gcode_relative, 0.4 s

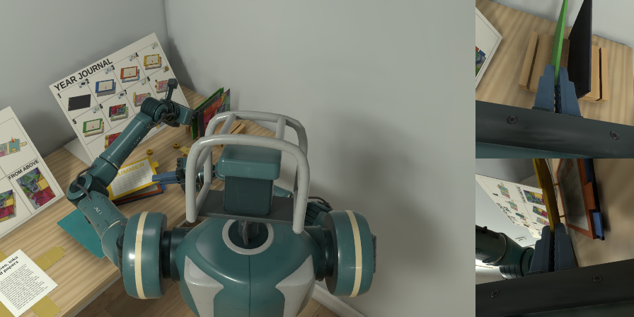R 443 256 51, -1 99 -16, 5 -16 -99, 3. L 676 157 118, 67 -46 -58, -57 -82 0, 4. Base. Camera -556 30 1071, 73 -1 -68, -1 -100 0

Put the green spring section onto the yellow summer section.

T1 G91 G1 X0.0 Y0.1 Z-0.3 A0.0 B0.0 C0.0 S47.4
T2 G91 G1 X-3.1 Y1.9 Z27.7 A0.0 B0.0 C0.0 S0.0
